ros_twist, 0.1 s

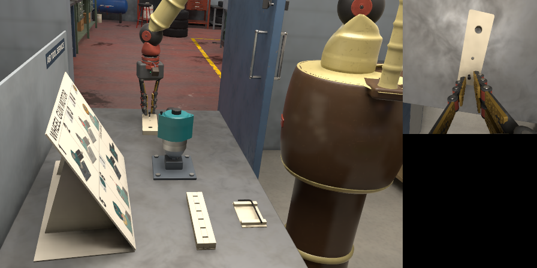R 687 -140 45, 1 -1 -100, 88 48 0, 16. Base. Camera 364 1201 527, 8 -92 -39, -99 -12 8

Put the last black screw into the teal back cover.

twist: {linear: {x: 0.000, y: 0.000, z: 0.000}, angular: {x: 0.00, y: 0.00, z: 0.00}}
gripper: {position: 0.000}
cmd_vel: {linear: {x: 0.000, y: 0.000}, angular: {z: 0.00}}
